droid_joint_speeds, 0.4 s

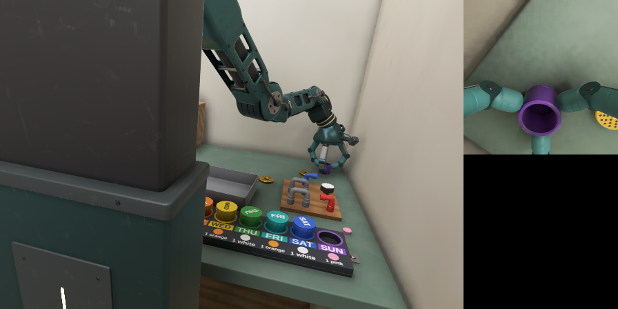R joints 29 41 56 -34 -66 -128, 551 -338 14, 3 -8 -100, -24 97 -8, 37, tips 0 -27 137, 23 13 136, -23 13 137. Torso joints 695. Base. Camera -356 -202 317, 93 19 -31, 23 -97 9

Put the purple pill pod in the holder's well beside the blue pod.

[0.00, -0.01, 0.13, 0.02, -0.10, -0.06, 0.88, 0.000, 0.015, -0.010, -0.027, -0.014, -0.018, 0.027, -0.014, -0.018, 0.000, 0.000, 0.000, 0.000]
